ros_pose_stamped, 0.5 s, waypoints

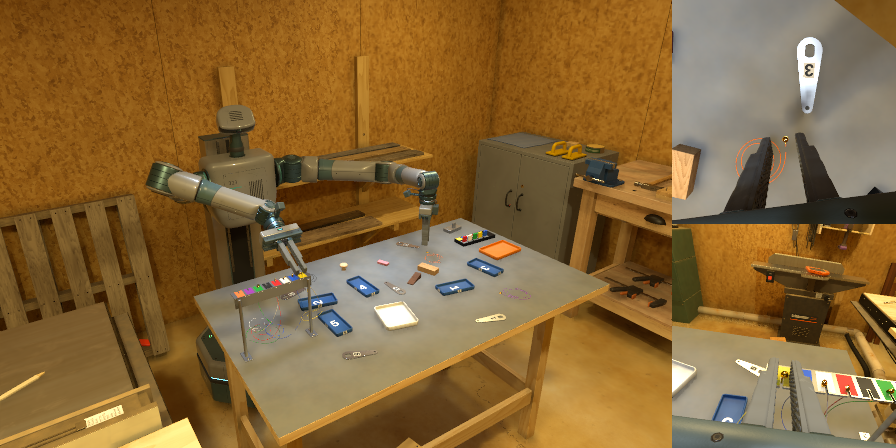R 835 -101 217, 91 0 -41, 0 -100 0, 15. L 631 568 56, 0 0 -100, -67 74 0, 30. Base. Camera 1998 -636 909, -80 46 -39, 51 86 -3
right_pose: {position: {x: 0.8347, y: -0.1005, z: 0.2167}, orientation: {x: -0.838, y: 0.002, z: -0.545, w: 0.000}}
right_gripper: {position: 0.0148}
left_pose: {position: {x: 0.6307, y: 0.5683, z: 0.0555}, orientation: {x: 0.361, y: -0.933, z: 0.000, w: 0.001}}
left_gripper: {position: 0.0298}
base: {forward: 0.0000, left: 0.0000, turn_left: 0.000}

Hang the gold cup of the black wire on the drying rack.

right_pose: {position: {x: 0.8163, y: -0.0998, z: 0.2225}, orientation: {x: -0.840, y: 0.000, z: -0.542, w: -0.002}}
left_pose: {position: {x: 0.6309, y: 0.5682, z: 0.0554}, orientation: {x: 0.361, y: -0.933, z: 0.000, w: 0.001}}
base: {forward: 0.0000, left: -0.0001, turn_left: 0.000}
